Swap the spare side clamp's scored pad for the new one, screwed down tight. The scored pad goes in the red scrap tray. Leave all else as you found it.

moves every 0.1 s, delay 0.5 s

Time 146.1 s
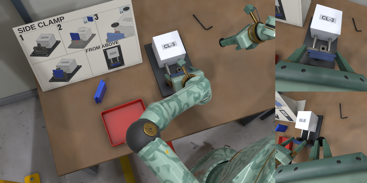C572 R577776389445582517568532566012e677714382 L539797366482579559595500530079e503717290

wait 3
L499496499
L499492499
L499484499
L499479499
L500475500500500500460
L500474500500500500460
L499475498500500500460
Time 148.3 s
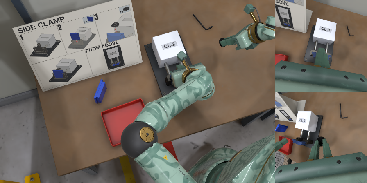C572 R577776388445582517568532566012e677714382 L537780365482579559595500530012e500705286

hold
L500505501
L499511503
L498519506
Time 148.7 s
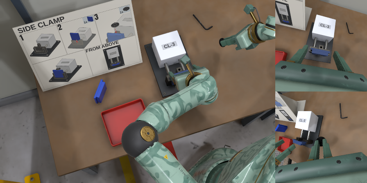C572 R577776388445582517568532566012e677714382 L540782361482579559595500530094e501706287

L498524508
L498524508
L497521507
L498516505e505510505
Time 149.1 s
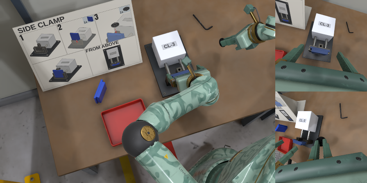C572 R577776388445582517568532566012e677714382 L540783362482579559596500530104e501708287

L499511503e504506504
L499505502
hold
hold
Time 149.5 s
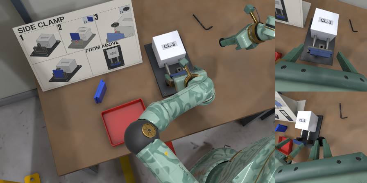C572 R577776389445582517568532566012e677714382 L539793365482579559595500530104e502716290

L501499499500500500460
L501499499500500500460
L500499500500500500460
hold
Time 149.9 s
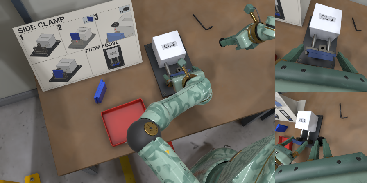C572 R577776389445582517568532566012e677714382 L539797367482579559595500530104e503718291

hold
L500500499500500500460
L500500499500499500460
L500500499500499500490
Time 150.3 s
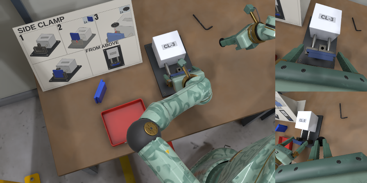C572 R577776389445582517568532566012e677714382 L539797367482579559595500530104e503717291

L501500499500500500490
L500500500500500500490
hold
hold
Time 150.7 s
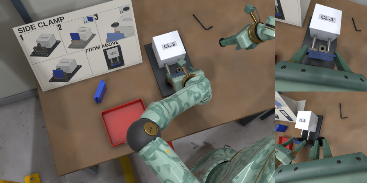C572 R577776389445582517568532566012e677714382 L539797367482579559595500530079e503717291

hold
hold
L500499499
L500498500
L500496500
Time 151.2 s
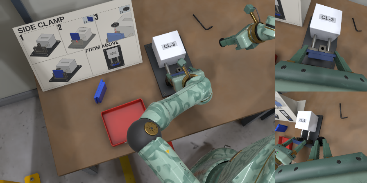C572 R577776388445582517568532566012e677714382 L539797367481579559595500530079e503717291

L501493500
L501493499
L500493499
L500494499
L500493499
L500493500
L500493500
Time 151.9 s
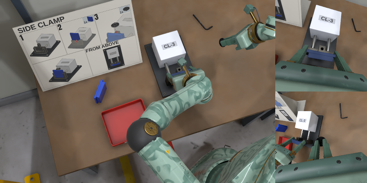C572 R577776388445582517568532566012e677714382 L539795367481579559595500530079e503716291

L501493499
L501493499
L500493500
L500493500
